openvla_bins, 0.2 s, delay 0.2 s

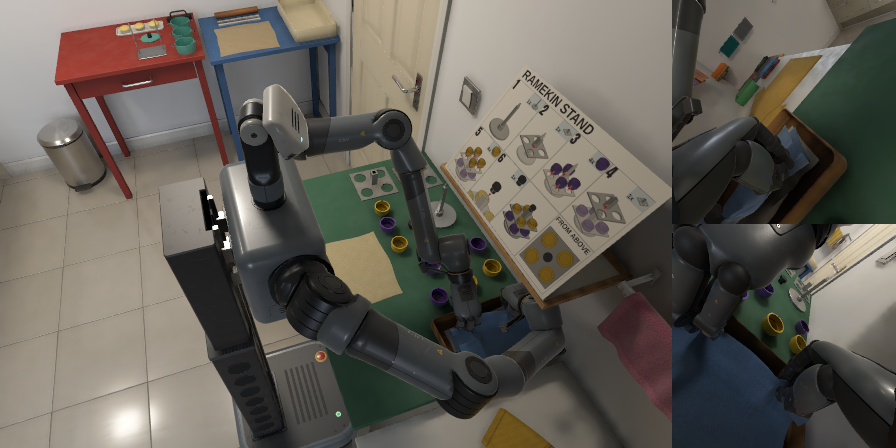R 489 243 1216, 27 60 75, -18 -73 65, 0, tips 19 47 120, 25 60 125, 6 56 124, -13 51 121. L 341 270 1204, 16 66 73, -18 -71 68, 0, tips 15 -48 119, 24 -52 124, 6 -53 123, -13 -49 121. Base. Camera 1148, -1 -64 -77

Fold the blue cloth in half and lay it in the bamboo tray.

127 127 129 128 128 128 4 126 109 135 129 139 132 128 135 130 127 132 128 127 127 129 128 128 128 0 126 147 135 129 115 132 128 121 130 127 122 128 128 128 128
